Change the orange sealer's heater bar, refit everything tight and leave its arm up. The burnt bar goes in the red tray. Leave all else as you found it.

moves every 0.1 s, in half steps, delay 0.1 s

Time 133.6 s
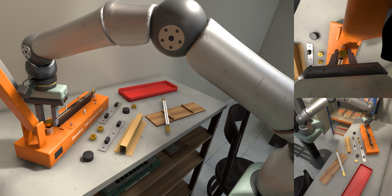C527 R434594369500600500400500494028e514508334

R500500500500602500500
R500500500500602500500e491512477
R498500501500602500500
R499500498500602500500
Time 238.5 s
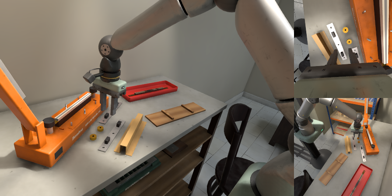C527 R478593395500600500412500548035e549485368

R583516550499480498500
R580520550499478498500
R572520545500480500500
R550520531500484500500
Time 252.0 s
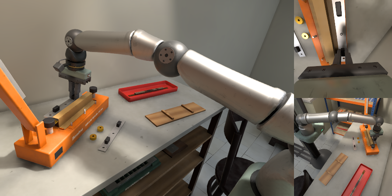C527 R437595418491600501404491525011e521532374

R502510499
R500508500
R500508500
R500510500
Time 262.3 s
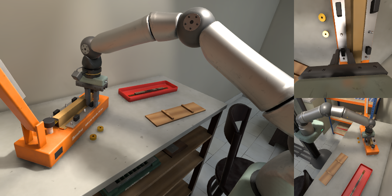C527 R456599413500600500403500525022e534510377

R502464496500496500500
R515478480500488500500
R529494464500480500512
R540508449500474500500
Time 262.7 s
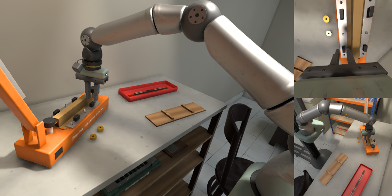C527 R457592412500600500402500522022e536505376

R546524440500470500500
R541542446499468498500
R530554458499468498500
R516550477500476500500
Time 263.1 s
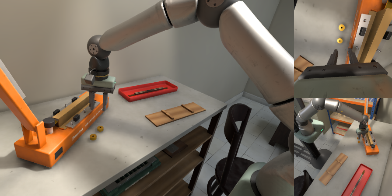C527 R466596399500600500400500498034e542496374

R506534491500486500500
R502518499500494500500
hold
hold
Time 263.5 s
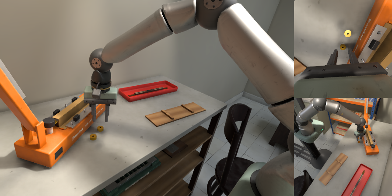C527 R468605396500600500401500485034e542497375

R500500500
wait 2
R500516500
R501532502
R501538502
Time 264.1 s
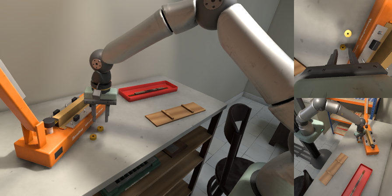C527 R468606396500600500401500485034e541498375

R500536500
R500534500
R500526500
R500514500
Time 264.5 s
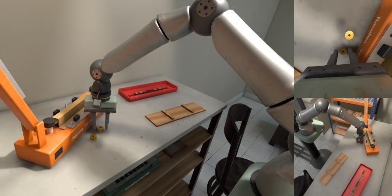C527 R469614396500600500401500485034e539502377

hold
hold
R500498500500500500466
hold
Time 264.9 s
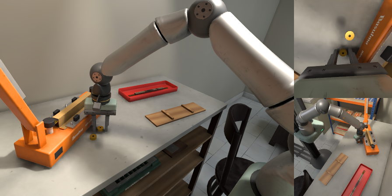C527 R468616396500600500401500485034e538503377

R500500500
hold
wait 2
R500482500500496500500
R500460500500490500500
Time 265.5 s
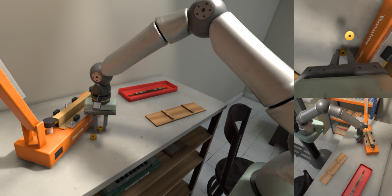C527 R469616396500600500401500485022e538503377

R498438501500480500500
R492422503500470500500
R479418505500462500500
R464426508500458500500
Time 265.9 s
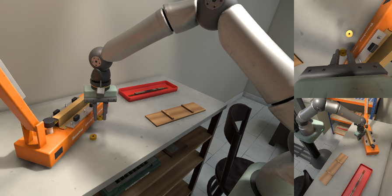C527 R467601397500600500406500467022e542498376

R449454510499462498500
R439480513500468500500
R446500510500476500500
R467508505500482500500
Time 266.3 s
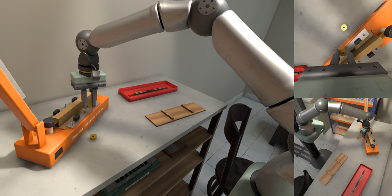C527 R456592399500600500418500443022e539502377

R485508503
hold
hold
R500500500
hold
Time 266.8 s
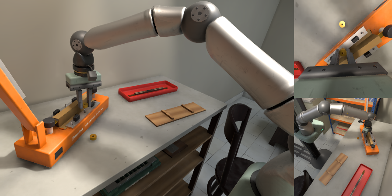C527 R453593400500600500421500438022e535507377

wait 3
R500502500500498500500
R500506500
R500508500
R500510500
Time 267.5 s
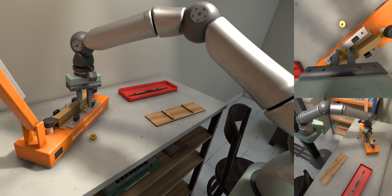C527 R453594400500600500422500437022e535507377

R500510500
R500510500
R500510500
R500510500
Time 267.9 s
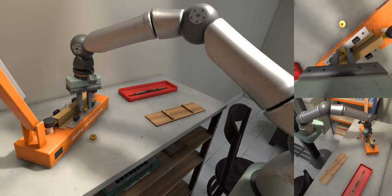C527 R453596400500600500422500438022e535508377

R500510500
R500510500
R500510500
R500508500
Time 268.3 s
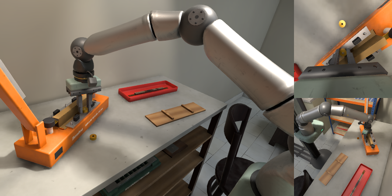C527 R453598400500600500422500438022e535509378

R500508500500500500500
R500500500
hold
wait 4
R500500500500516500500
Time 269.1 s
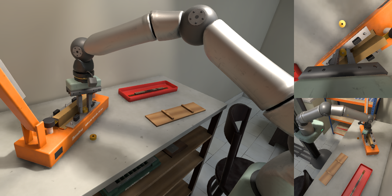C527 R453598400500600500422500438022e535509378

R500502500500536500500
R500502500500568500500
R500502500500596500500
R500502500500606500500
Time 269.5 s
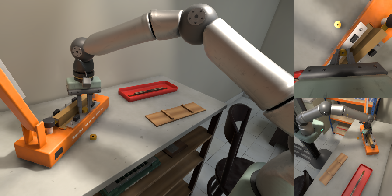C527 R453598400500600500411500454022e534508376

R501502502500608500500
R503502501500610500500
R503502501500610500500
R503502501500610500500
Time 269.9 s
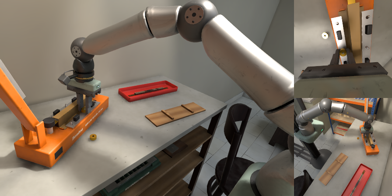C527 R452598400500600500410500543022e531505371

R503502501501610497500
R503502501501610497500
R503502501500608500500
R503502501500608500500
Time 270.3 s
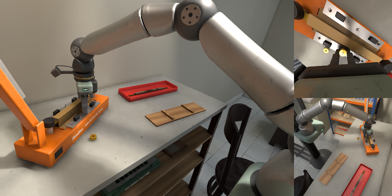C527 R452598400500600500463500593022e528504366

R504502499499610498500
R503502498499610498500
R503502498499610498500
R503502498499610498500
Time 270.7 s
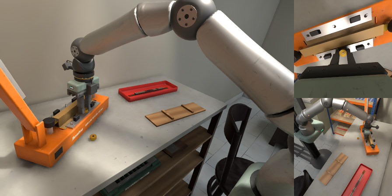C527 R452598400499600500554500584022e525504360

R503502498499608498500
R503502498499608498500
R503502498499610498500
R502502499499610498500
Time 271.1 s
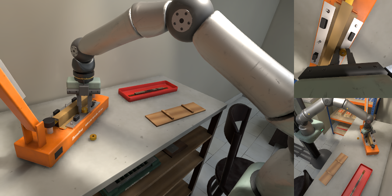C527 R452598400500600500599500516022e522504355

R502502499500608500500
R502502499500610500500
R502502499500610500500
R502502499500610500500
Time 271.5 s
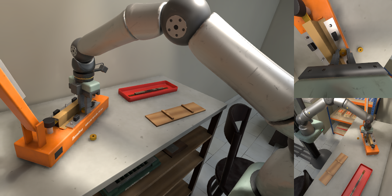C527 R453598400500600500584500445022e519505349

R502502499500600500500
R502502499500562500500
hold
hold
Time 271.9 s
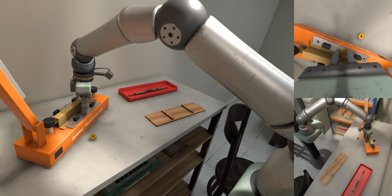C527 R453599400500600500520500402022e517507345

hold
R500502500500452500510
R500502500499404498506
R500500500500388500500
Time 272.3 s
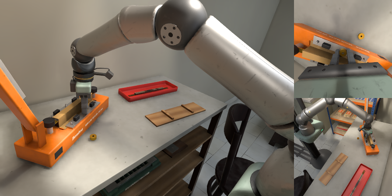C527 R453599400500600500532500405032e517507346

R499498498498388501500
R500498500500390500500
R501502502500390500500
R500500500500390500500
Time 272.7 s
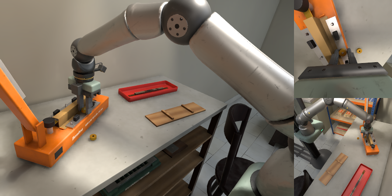C527 R453599400500600500593500462028e521505351

R500498500500390500500
R500500500500388500500
R500500500500388500500
R500500500499390498500
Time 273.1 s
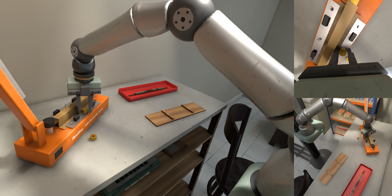C527 R453599400500600500589500546028e524504357

R500500500499390498500
R500500500500390500500
R500500500500390500500
R500500500500390500500
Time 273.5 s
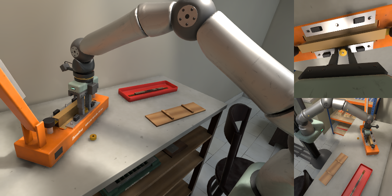C527 R453599400500600500524500597028e527504363

R500500500498388501500
R500498500498388501500
R500500500500390500500
R499502498500390500500
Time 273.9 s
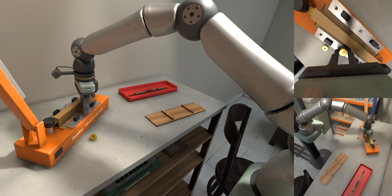C527 R453599400500600500452500587028e530505368

R500500500500390500500
R501500502500388500500
R500500500500388500500
R500500500500390500500
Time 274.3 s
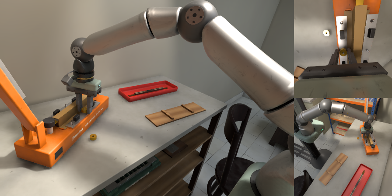C527 R453599400500600500401500510028e532507374

R500500500500398500500
R500500500500436500500
R500500500500486500472
R499500498500544500500
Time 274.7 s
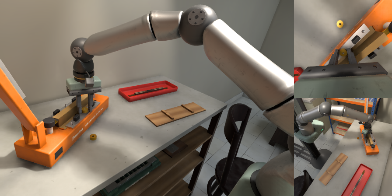C527 R453599400501600500416501446028e534509378

R500500500500590500500
R500500500500610500500
R501500502500612500500
R501500502500610500500
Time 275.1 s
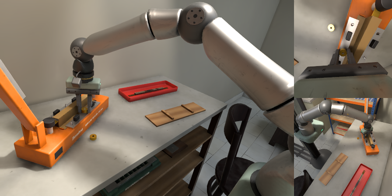C527 R453599400500600500401500486023e533507374

R503500501500612500500
R503500501502612499500
R503500501502612499500
R503500501502610499500
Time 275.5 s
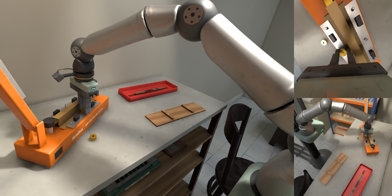C527 R452599400500600499425500566023e530505369

R503500501502610499500
R503500501500612500500
R504500499500610500500
R504500499499610498500
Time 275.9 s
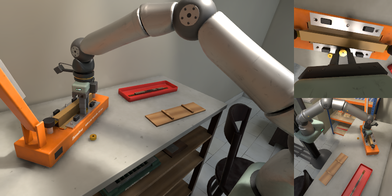C527 R452599400499600500511500599023e527504364

R503500498499612498500
R503500498499612498500
R503500498499610498500
R503500498499610498500
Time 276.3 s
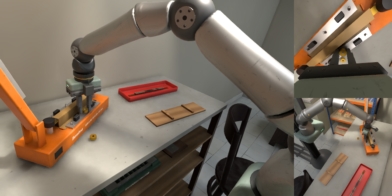C527 R452599400499600500582500557023e524504358

R503500498499612498500
R503500498499610498500
R502500499499610498500
R501500497499612498500
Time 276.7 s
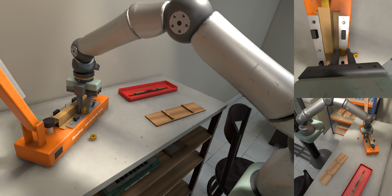C527 R453599400500600500597500476023e521505353

R501500497500610500500
R501500497500610500500
R502500499499604498500
R502500499499564498500
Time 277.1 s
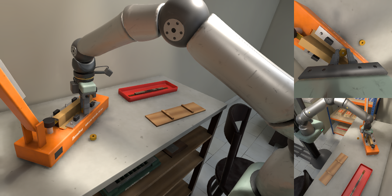C527 R453599400499600500545500411023e518506347

hold
hold
R500500500500500500500
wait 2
R500500500500452500510
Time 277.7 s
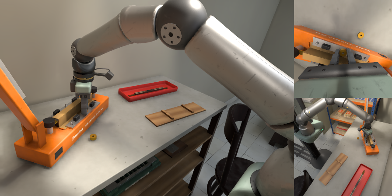C527 R453599400500600500518500402023e517507346

R500500500500404500505
R500500500500390500500
R500500500500390500500
R499500498500390500500
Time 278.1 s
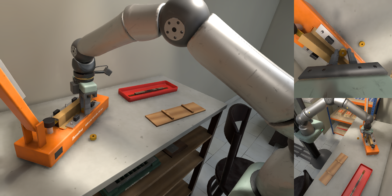C527 R453599400500600500569500427028e519506349

R500500500500390500500
R500500500500390500500
R500500500500388500500
R500498500500388500500
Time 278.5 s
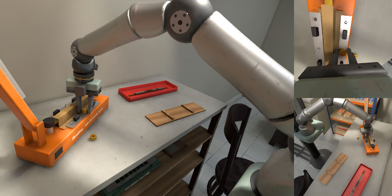C527 R453599400500600500600500504028e522504355

R500498500500390500500
R500500500500390500500
R500502500500390500500
R500500500500390500500
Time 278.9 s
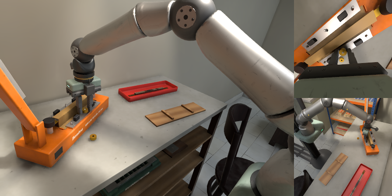C527 R453599400500600500562500578028e525504360

R500500500500388500500
R500500500500388500500
R500500500500390500500
R500500500500390500500
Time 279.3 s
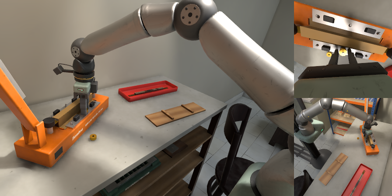C527 R453599400500600500492500600028e529504366

R500500500500390500500
R500500500500390500500
R500500500500388500500
R500500500500390500500
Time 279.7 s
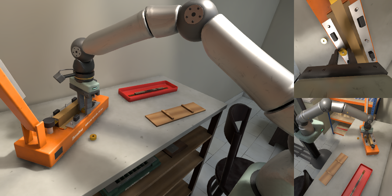C527 R453599400500600500414500551028e531506371

R500500500500390500500
R500500500500388500500
R500500500500396500500
R500500500500438500500
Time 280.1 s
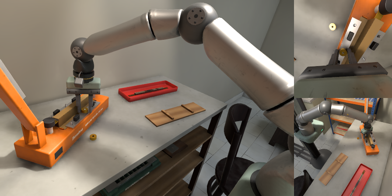C527 R453599400500600500405500468028e534508376

R500500500500488500471
R500500500500544500500
R500500500500590500500
R500500500500608500500
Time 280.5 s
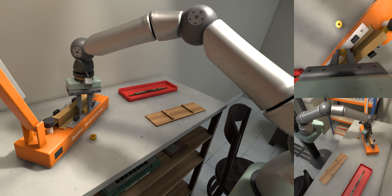C527 R453599400500600500410500456023e534508377

R500500500500610500500
R503500501500612500500
R503500501500612500500
R503500501502610499500
